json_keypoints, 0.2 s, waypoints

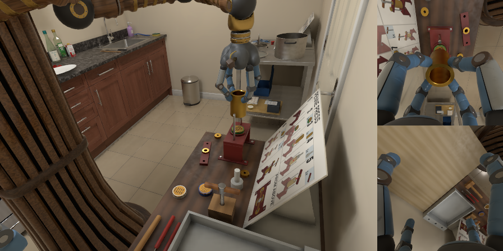R 550 -434 368, 0 0 -100, 0 100 0, 195, tips 0 -110 179, 109 0 179, 0 109 179, -109 0 179. L 634 352 253, 0 0 -100, -70 -71 0, 51, tips 0 35 178, 35 0 178, 0 -35 177, -35 0 177. Camera 809 -354 590, -41 74 -53, 90 43 -10
{"right": {"points": [550.7, -433.9, 488.0, 550.4, -541.9, 368.2, 550.4, -326.5, 367.7], "thumb": [0.0, -109.6, 178.9], "index": [109.4, 0.0, 179.0], "middle": [0.0, 109.4, 179.0], "ring": [-109.4, 0.0, 179.0]}, "left": {"points": [634.3, 352.4, 372.7, 609.2, 326.8, 252.9, 658.6, 377.2, 252.6], "thumb": [0.0, 35.0, 177.6], "index": [35.4, 0.2, 177.7], "middle": [0.0, -35.2, 177.4], "ring": [-34.7, -0.1, 177.3]}}

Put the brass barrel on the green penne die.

{"right": {"points": [550.2, -434.6, 487.9, 550.1, -542.4, 368.0, 550.1, -327.0, 367.7]}, "left": {"points": [633.7, 352.1, 338.9, 614.5, 332.4, 218.8, 653.4, 371.9, 218.9], "thumb": [0.0, 16.9, 168.6], "index": [7.9, -0.3, 163.7], "middle": [0.6, -8.2, 164.3], "ring": [-8.3, 0.0, 164.2]}}
